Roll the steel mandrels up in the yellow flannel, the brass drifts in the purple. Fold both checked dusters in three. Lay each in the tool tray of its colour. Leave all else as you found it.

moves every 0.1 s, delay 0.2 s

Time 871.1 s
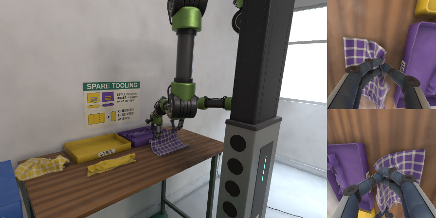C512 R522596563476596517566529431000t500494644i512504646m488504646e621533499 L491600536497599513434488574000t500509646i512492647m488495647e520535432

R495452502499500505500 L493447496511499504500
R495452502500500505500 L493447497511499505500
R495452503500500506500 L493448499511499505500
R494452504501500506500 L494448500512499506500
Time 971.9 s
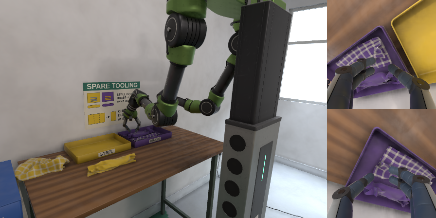C512 R497605596485599492475489404030t500476646i512523646m488523647e571553532 L453602555512597519402515487026t500522645i512479647m488479647e503554470

R498510498497522499500 L503504502499478495500
R498510498497522499500 L503506502499478495500
R498512498497522499500 L504506503499478495500
R497512498497523498500 L504507503498477495500
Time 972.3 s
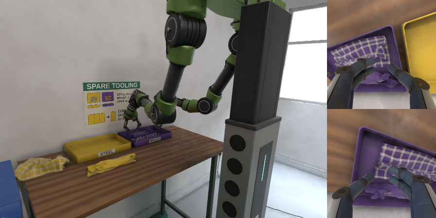C512 R496608595484599493453486413030t500476646i512523646m488523647e567552534 L454604556512597521409520463026t500522645i512479647m488479647e502552473

R497513498497523498500 L504507503498477495500
R497512497497521498500 L504506503498479496500
R498511498497518499500 L504505503498482496500
R499509498498514499500 L503505502498486497500
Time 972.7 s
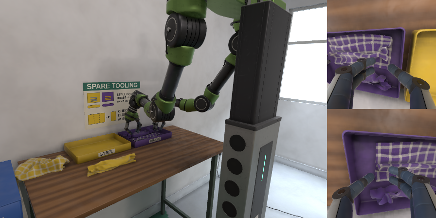C512 R495613595485599493432485428030t500476646i512523646m488523647e563549537 L455606557512597522422523442026t500522645i512479647m488479647e500550477

R499506498498511499500 L502503501499490497500
L502502500499494498500
L501500499500497499500
hold
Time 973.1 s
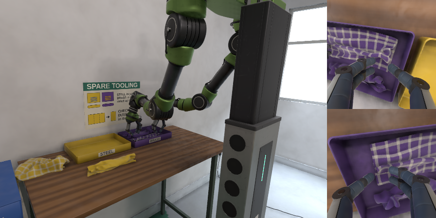C512 R494615594485599493423484438030t500476646i512523646m488523647e560547539 L456607558512597522431525431026t500522645i512479647m488479647e499549479

hold
hold
R501501499
R501503499501500499500
R501506499501500498500
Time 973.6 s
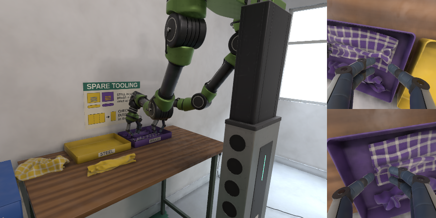C512 R494616594485599493422484439030t500476646i512523646m488523647e560547539 L456607558512597522432525431026t500522645i512479647m488479647e499549479

R501508499502500497500
R501508499502500497500
R501508499
R501506500501500498500
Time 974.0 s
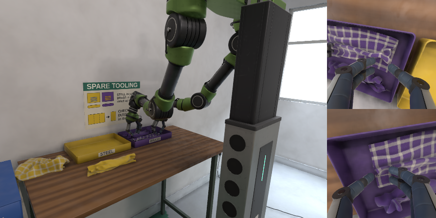C512 R494618594487599495422487439030t500476646i512523646m488523647e559546539 L456607558512597522432525431026t500522645i512479647m488479647e499549479

R501504500
hold
hold
hold
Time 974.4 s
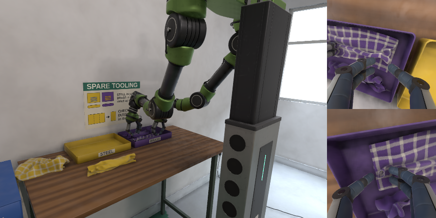C512 R494620594489599495422489439030t500476646i512523646m488523647e557545539 L456607558512597522432525431026t500522645i512479647m488479647e499549479

hold
R500500499499500500500t500505500i500495500m500495500
R500500498498500501500
R499500498497500501500t500505500m500495500
R500499498497500502500t500505500i500496500m500495500
R499499498497500502500t500505500i500496500m500495500
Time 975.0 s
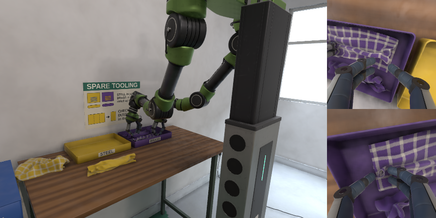C512 R494620594489599494422487439022t500480646i512519646m488519647e557545540 L456607558512597522432525431026t500522645i512479647m488479647e499549479

R500499498497500502500t500505500i500496500m500495500
R499500498497500502500t500505500i500496500m500494500
R500500498497500502500t500505500i500496500m500494500
R499499498496500502500t500505500i500496500m500494500
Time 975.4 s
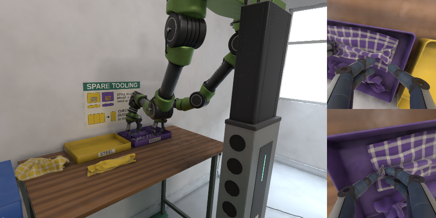C512 R493620594487599490422483440010t500486646i512515646m488513647e557545540 L456607558512597522432525431026t500522645i512479647m488479647e499549479

R499499498496500502500t500505500i500495500m500494500
Rt500505500i500495500m500494500
Rt500506500i500495500m500494500
Rt500507499i500494500m500493499
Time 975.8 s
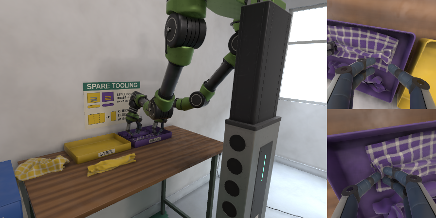C512 R493620593485598486422479440000t500491646i512510647m488507648e557544541 L456607558512597522432525431026t500522645i512479647m488479647e499549479

Rt500502499i500494500
Ri500492499m500495498
Ri500491498
Rt500511495i500493496m500492496
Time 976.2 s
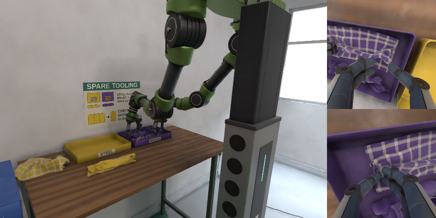C512 R493620593484598486423479440000t500490647i512509648m488506649e557544542 L456607558512597522432525431026t500522645i512479647m488479647e499549479

Rt500520490i500487493m500485493
Rt500528484i500481489m500479488
Rt500526484i500480489m500481489
hold
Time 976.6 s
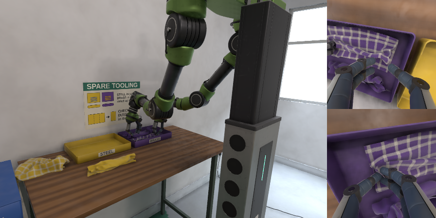C512 R493620593484598486423479440000t500494645i512506647m488500646e557544542 L456607558512597522432525431026t500522645i512479647m488479647e499549479

hold
hold
L501500500499499500500
R501499499500499501500 L501500500499497501500
R501499499499499502500 L501501501498496502500
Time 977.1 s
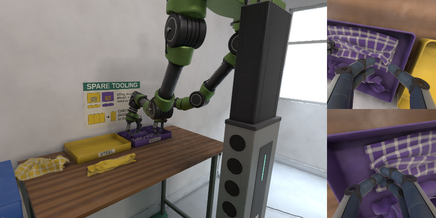C512 R493620593484598486423479440000t500495645i512506646m488498645e557544542 L456607558512597522432525431026t500522645i512479647m488479647e499549479

R502499499498499503500 L500502501497494502500
R502499499498499503500 L500504501496494502500
R502499499498499503500 L500505502496493502500
R501499499498499502500 L501507501496493503500
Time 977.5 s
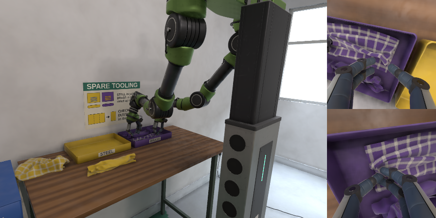C512 R493620593482597484424476440000t500495645i512506646m488498645e559545541 L456608558509598520436521426026t500522645i512479647m488479647e499548481

R500499500498499502500 L500507502496493503500
R500499500498499503500 L501508501496493503500
R501499500498498503500 L501509501496493503500
R501499499498498503500 L501510501496494503500
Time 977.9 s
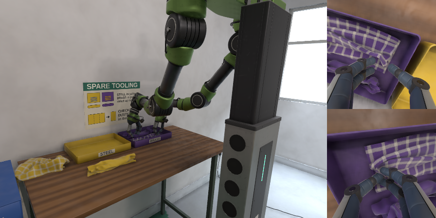C512 R493620593480596482425473440000t500495645i512506646m488498645e559545542 L456611559505599516441516421026t500522645i512479647m488479647e498546485

R501499499498499503500 L500510501496494503500
R501499499498499503500 L500512501496494503500
R501499500498499503500 L500513501496493503500
L500513501497494503500
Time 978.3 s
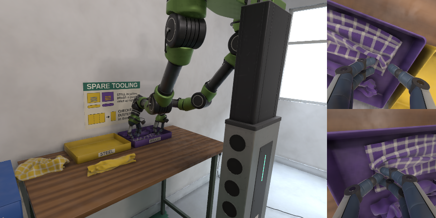C512 R493620593477595479427469439000t500495645i512506646m488498645e561546542 L455615559500599511447510416026t500522645i512479647m488479647e498543488

R501499500499499502500 L501512500497495503500
R501499499499499502500 L501510499498496503500
L501507499
L500504499
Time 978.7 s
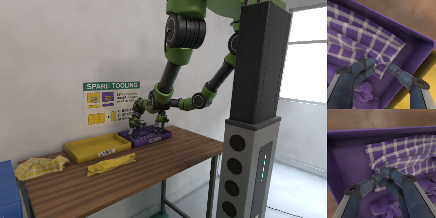C512 R493620593475594478428467439000t500495645i512506646m488498645e561546542 L455619560497600508451506413026t500522645i512479647m488479647e497540492

R501499499
hold
Li500499500
hold
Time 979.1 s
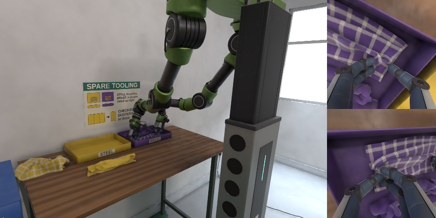C512 R493620593474594477429466439000t500495645i512506646m488498645e562546542 L455620560496600508452505412026t500522645i512479646m488479647e497539493

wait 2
L501500500t500496500i500503500m500505500
L502501501t500495500i500504500
L502501503501500499500t500495500i500504500m500506500
L502501503t500495500i500504500m500506500
L502500503502500498500t500495500i500504500m500506500
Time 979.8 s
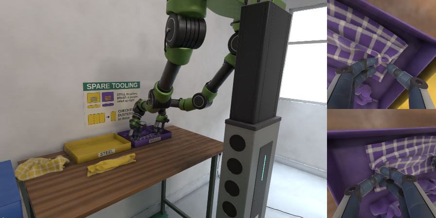C512 R493620593474594477429466439000t500495645i512506646m488498645e562547542 L456620560496600508452505412018t500518645i512482646m488483647e497539494

L502500503t500495500i500504501m500506500
L502500503502500498500t500495500i500503501m500506500
L502500503t500495500i500504501m500506500
Lt500495500i500505500m500506500
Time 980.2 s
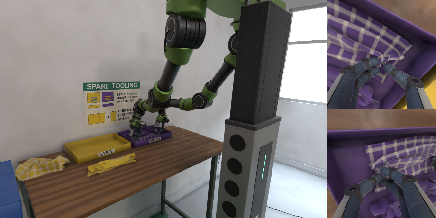C512 R493620593474594477429466439000t500495645i512506646m488498645e562546542 L456620562498599510453508412006t500512646i512487646m488491647e496538495

L502500501501500499500t500494500i500505500m500506500
Lt500495500i500505500m500506499
Lt500494499i500504500
L500500499t500494499i500505500
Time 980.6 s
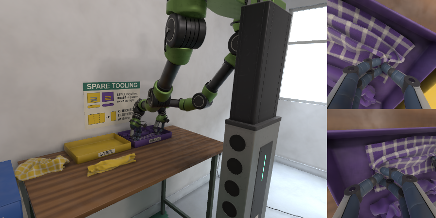C512 R493620593474594477429466439000t500495645i512506646m488498645e562546542 L457620563499599511453509412000t500507646i512492646m488496647e496538495

Li500505500
Lt500498499i500501499m500502499
Lt500489495i500508496m500510496
Lt500480489i500515493m500517492
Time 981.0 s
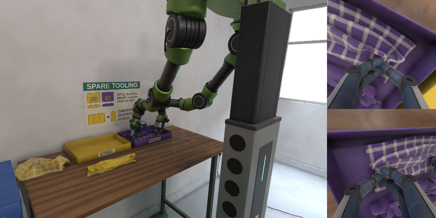C512 R493620593474594477429466439000t500495645i512506646m488498645e562546542 L457620563500599511453510412000t500505646i512493647m488496647e496537495

Lt500475484i500521490m500522488
Li500520490
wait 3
R501498499 L501498498501501500500
R501497499 L500497497501501499500
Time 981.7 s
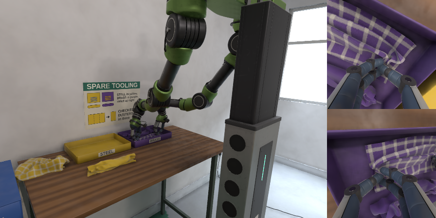C512 R493620593474594477429466439000t500495645i512506646m488498645e562547542 L456620563500599511453510412000t500500644i512496646m488500646e496537495

R501495499500500499500 L500495497502502499500
R501494499 L500493496502503498500t500480487
R500492499501500499500 L500492496503503498500
R500492499 L500492496503503497500
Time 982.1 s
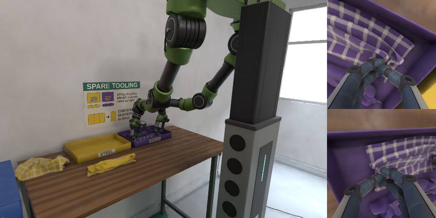C512 R493619593475594477429466439000t500495645i512506646m488498645e562547542 L456619563501599513451511413000t500500643i512496646m488500646e496539493

R500492498501500499500 L500492497503503497500i500517491
R501492498501500499500 L500492497503503497500
R501493499501500499500 L500492497503503498500
R501494499501500499500 L500493497503503498500
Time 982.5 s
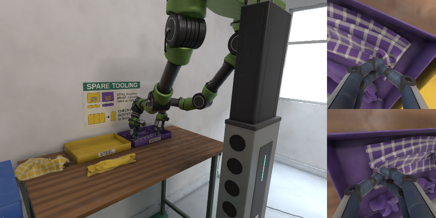C512 R493616593476595478428467438000t500495645i512506646m488498645e562547541 L456617562505599515449516416000t500500643i512497646m488500646e497542490

R500495499 L500494497
R500496499
hold
hold
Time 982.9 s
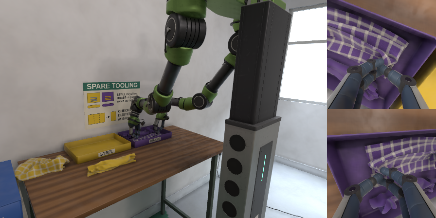C512 R493615593477595479428469438000t500495645i512506646m488498645e562547541 L456615561507598518447519417000t500500643i512497646m488500646e497543488

hold
hold
hold
R501499499
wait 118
Lt500485490i500512493m500514492
L501498499500499500500t500505499i500495499m500495499
L501498500499498501500t500525502i500474501m500476501
Lt500530502i500468501m500471501
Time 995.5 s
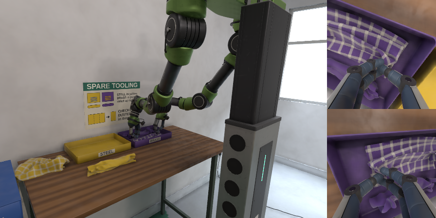C512 R493615593477595479428469438000t500495645i512506646m488498645e562547541 L456615561507598518447519417000t500501643i512496645m488499646e497543487

L502498500498497501500t500526502m500476501
L502498499498497501500t500518500i500486500m500482499
L502497499498497502500t500510500m500489499
L501498499498497502500m500493500
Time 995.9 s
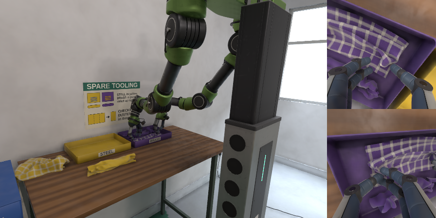C512 R493615593477595479428469438000t500495645i512506646m488498645e562547541 L456615561505599516449517415046t500532645i512466646m488471647e497543489

L501498500499497502500
L502498500499497501500
L502498500499497501500
L502498500498497501500
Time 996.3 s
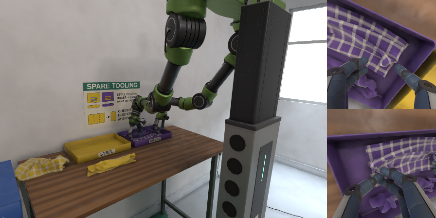C512 R493615593477595479428469438000t500495645i512506646m488498645e562547541 L457614561503599515452514413056t500537645i512464646m488464647e497542490

L501498500498497502500
L501497500498497502500
L502498499498497502500
L502498499498496501500
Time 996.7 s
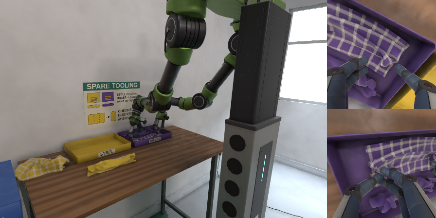C512 R493615593477595479428469438000t500495645i512506646m488498645e562547541 L457614562501599513455512412056t500537645i512464646m488464647e497541491

L502498499498497501500
L501498499499497501500
L501498499499498501500
hold
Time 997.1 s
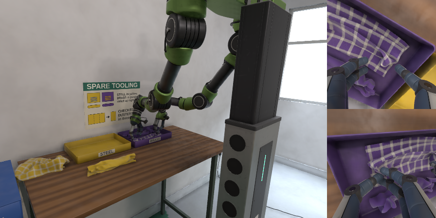C512 R493615593477595479428469438000t500495645i512506646m488498645e562547541 L457614562499599511458509410056t500537645i512464646m488464647e497540492

hold
hold
L499500500t500496500i500504500m500504500
R501499499500500501500 L497501501500500501500t500495500i500505500m500505500
R501499499499500502500 L495502503499500501500t500495500i500505500m500505500
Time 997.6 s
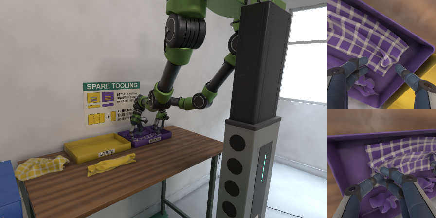C512 R493615593477595479428469438000t500495645i512506646m488498645e562547541 L457614562498599510459508409055t500536645i512465646m488465647e497540493

R501499500498500502500 L495504503t500495500i500505500m500505500
R501499500498500502500 L495505504i500502500m500503500
R501499500498500502500 L495506503t500490498i500507499m500508499
R501499499498500503500 L496507502500500501500t500497499i500502499m500503499
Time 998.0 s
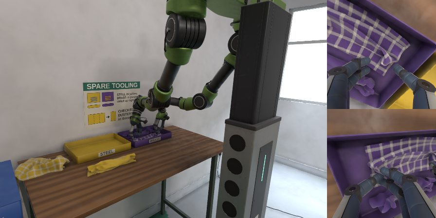C512 R493615593475594478429467438000t500495645i512506646m488498645e562547541 L456615563498600509458507409044t500531645i512470647m488470647e496537496

R501499499498500503500 L497507502t500501500i500501500m500501500
R501499500498500503500 L499507501t500504501m500498500
R501499500498500502500 L499507501i500499501
L500506500
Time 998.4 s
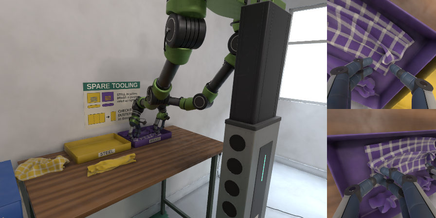C512 R493615593472593475430463439000t500495645i512506646m488498645e563547542 L454618564497600509458507409038t500528645i512473646m488473646e494534499

R501499499499500501500 L500504500
L502502500
L504500501
L506499502
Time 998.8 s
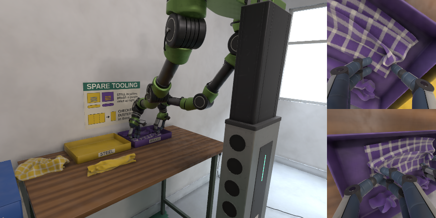C512 R493615593471592474430461440000t500495645i512506646m488498645e564547542 L454619565497600509458507409040t500529645i512472647m488472646e494532500

L507499503
L507498504
L507499503
L505499502
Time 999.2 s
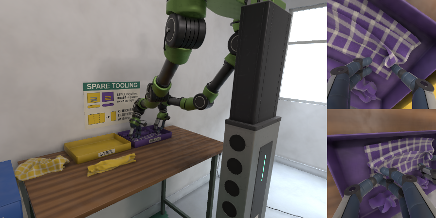C512 R493615593471592474430461440000t500495645i512506646m488498645e564547542 L456620566497600509458507409040t500529645i512472647m488472646e494531501

R500499499
L502498499
hold
hold
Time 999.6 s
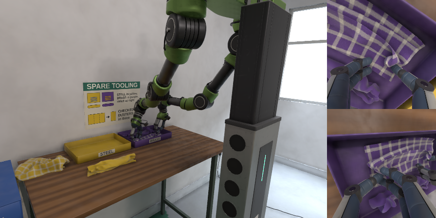C512 R493615593471592474430461440000t500495645i512506646m488498645e564547542 L457620567497600509458507409040t500529645i512472647m488472646e495530503

hold
hold
L500499497t500495500i500505500m500504500
L500499495
L500499493501500499500i500505500m500504500
